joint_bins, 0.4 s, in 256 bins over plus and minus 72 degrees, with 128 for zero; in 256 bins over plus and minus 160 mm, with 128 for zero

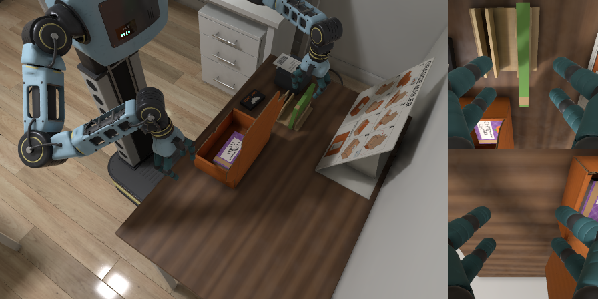R joints 31 45 -35 124 48 -104 -45, 446 -203 966, 26 1 -97, -8 100 -1, 61, tips 19 -39 131, 19 38 131, -19 38 131, -19 -38 131. L joints 68 38 -61 67 68 -97 -154, 582 290 961, 0 0 -100, 100 6 0, 57, tips 18 36 131, 19 -37 131, -19 -38 131, -19 37 131. Torso joints 744. Base. Camera 828 -501 1776, -32 43 -84, 79 62 1

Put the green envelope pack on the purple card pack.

128 128 128 128 128 128 128 138 128 128 128 128 128 128 128 128 128 128 128 128 124 126 127 125 126 134 128 97 128 123 128 128 132 128 128 132 128 128 124 128 128 128 128 128
